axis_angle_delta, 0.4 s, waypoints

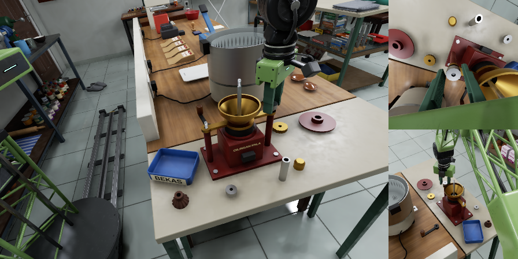R 950 -25 143, -1 0 -100, -66 -75 0, 36. Base. Camera 788 -480 461, -8 78 -62, 99 0 -13

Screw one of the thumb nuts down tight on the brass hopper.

position: 0.0 0.0 0.0; rotation: 0.01 -0.01 1.00 26.5; gripper: 2.0
base: 0.0 0.0 0.0
